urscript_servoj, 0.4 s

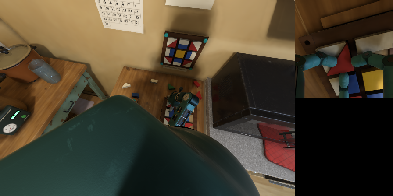R joints -20 8 109 37 -96 126, 399 188 28, 0 2 -100, -8 -100 -2, 30, tips 0 -23 136, 21 12 136, -20 12 136. Torso joints 726. Base. Head 54 62. Camera 68 51 742, 27 37 -89, 81 -59 0
servoj([-0.3440, 0.1464, 1.9018, 0.6497, -1.6782, 2.1948])
rq_move(203)
set_thumb([0.000, -0.023, 0.136])
set_index([0.021, 0.012, 0.136])
set_middle([-0.020, 0.012, 0.136])
set_torso([0.726])
set_base([0.000, 0.000, 0.0000])
set_head([0.9370, 1.0889])

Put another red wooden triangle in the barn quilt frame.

rq_move(200)
set_thumb([0.000, -0.025, 0.136])
set_index([0.022, 0.012, 0.136])
set_middle([-0.021, 0.012, 0.136])
set_base([0.000, 0.000, -0.0001])
